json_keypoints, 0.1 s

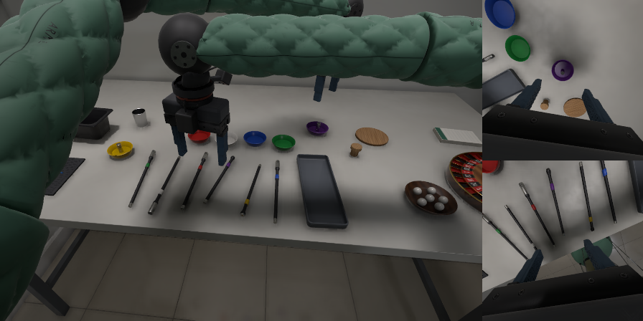R 532 198 137, 0 0 -100, -12 -99 0, 80. L 890 -49 138, 0 0 -100, 87 -49 0, 79. Camera 147 21 462, 75 18 -64, 24 -97 0
{"right": {"points": [531.8, 197.9, 257.0, 537.3, 247.3, 136.9, 525.7, 148.3, 137.1]}, "left": {"points": [890.3, -48.5, 257.6, 933.7, -73.1, 137.7, 846.9, -24.6, 137.6]}}

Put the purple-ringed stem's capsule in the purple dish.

{"done": true}
